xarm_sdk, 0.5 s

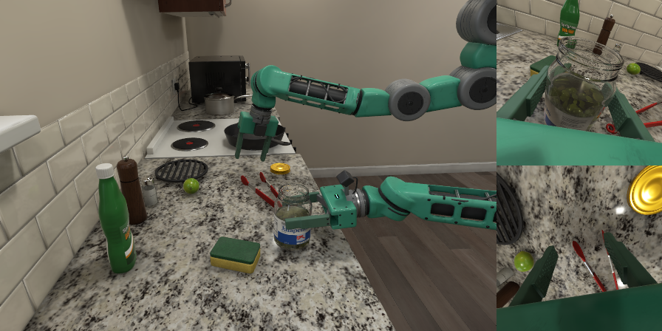R 496 -565 80, 18 -16 -97, -96 20 -21, 74. L 554 -230 78, 91 -39 -12, -39 -92 0, 83. Base. Camera 875 304 459, -36 -84 -40, -92 40 -2
right.set_servo_cartesian([495.8, -565.4, 80.3, -168.0, -6.7, -103.3])
right.set_gripper_position(605)
left.set_servo_cartesian([554.5, -229.8, 77.6, 178.7, -83.2, -21.5])
left.set_gripper_position(676)
base.move(0.0, 0.0, 0.0)

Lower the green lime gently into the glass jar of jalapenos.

right.set_servo_cartesian([550.3, -555.9, 84.4, -167.2, -14.7, -82.8])
right.set_gripper_position(580)
left.set_servo_cartesian([554.8, -230.2, 77.7, 180.2, -83.1, -23.0])
left.set_gripper_position(539)
